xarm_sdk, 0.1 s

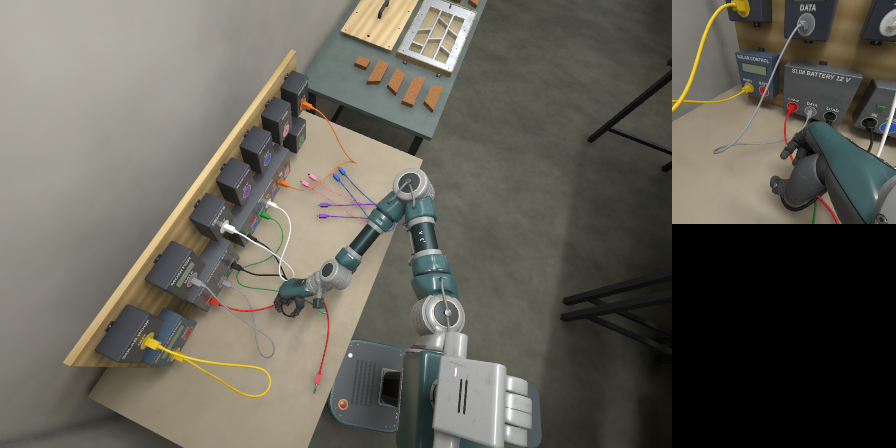R 430 -158 127, 10 55 -83, 99 -15 2, 16, tips 15 25 124, 15 68 125, 7 44 74, -10 40 66, -21 39 60. Base. Camera 341 -4 1211, -1 -40 -91, -98 -17 9
arm.set_servo_cartesian([429.8, -158.0, 127.5, 178.5, -33.7, 82.3])
arm.set_gripper_position(138)
arm.move_thumb(15.0, 25.3, 124.4)
arm.move_index(15.0, 68.2, 125.0)
arm.move_middle(6.7, 43.7, 74.3)
arm.move_ring(-10.2, 39.9, 66.0)
arm.move_little(-21.2, 39.4, 59.9)
base.move(0.0, 0.0, 0.0)

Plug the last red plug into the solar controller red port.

arm.set_servo_cartesian([397.4, -146.8, 100.8, 178.6, -33.3, 89.9])
arm.move_thumb(14.9, 24.9, 124.3)
arm.move_index(14.8, 67.8, 125.3)
arm.move_middle(6.6, 43.8, 74.5)
arm.move_ring(-10.3, 40.0, 65.7)
arm.move_little(-21.4, 39.6, 60.2)
base.move(0.0, 0.1, 0.0)
